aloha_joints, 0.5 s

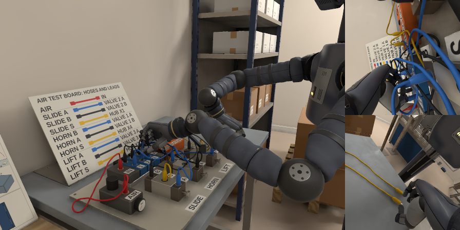R joints 76 22 -91 90 111 -99 -113, 399 -71 871, 0 0 -100, -100 -6 0, 14, tips 17 27 107, 17 67 107, 6 44 74, -10 40 66, -22 39 60. L joints 41 32 -42 94 17 -47 -32, 703 195 923, 73 41 -54, -50 86 -3, 0, tips 18 -35 107, 19 -55 109, 6 -45 63, -10 -42 56, -22 -42 51. Torso joints 676. Base. Camera 448 938 1251, 18 -95 -25, -98 -19 0
[0.715, 0.559, -0.736, 1.642, 0.288, -0.829, -0.550, 0.00, 0.018, -0.035, 0.107, 0.019, -0.055, 0.109, 0.006, -0.045, 0.063, -0.010, -0.042, 0.056, -0.022, -0.042, 0.051, 1.332, 0.389, -1.585, 1.579, 1.938, -1.733, -1.978, 0.15, 0.017, 0.027, 0.107, 0.017, 0.067, 0.107, 0.006, 0.044, 0.074, -0.010, 0.040, 0.066, -0.022, 0.039, 0.060, 0.676, 0.000, 0.000, 0.000]

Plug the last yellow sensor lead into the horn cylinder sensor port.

[0.701, 0.563, -0.729, 1.613, 0.318, -0.786, -0.548, 0.00, 0.021, -0.057, 0.093, 0.024, -0.035, 0.093, 0.006, -0.045, 0.063, -0.011, -0.041, 0.057, -0.021, -0.041, 0.051, 1.294, 0.370, -1.601, 1.544, 1.901, -1.712, -2.003, 0.15, 0.017, 0.027, 0.107, 0.017, 0.068, 0.107, 0.006, 0.044, 0.074, -0.010, 0.040, 0.066, -0.022, 0.039, 0.060, 0.676, 0.000, 0.000, 0.000]
